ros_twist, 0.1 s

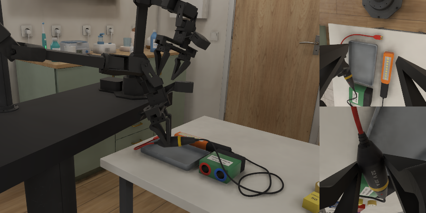R 458 9 61, 41 3 -91, -37 92 -13, 27. L 365 170 204, -17 -28 -94, 35 88 -33, 60. Camera 783 -650 371, -45 84 -28, 88 48 3

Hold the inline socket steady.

right_twist: {linear: {x: -0.019, y: 0.055, z: -0.004}, angular: {x: -0.19, y: -0.17, z: 0.65}}
right_gripper: {position: 0.017}
left_twist: {linear: {x: 0.049, y: 0.020, z: -0.057}, angular: {x: -0.33, y: 0.05, z: -0.41}}
left_gripper: {position: 0.060}
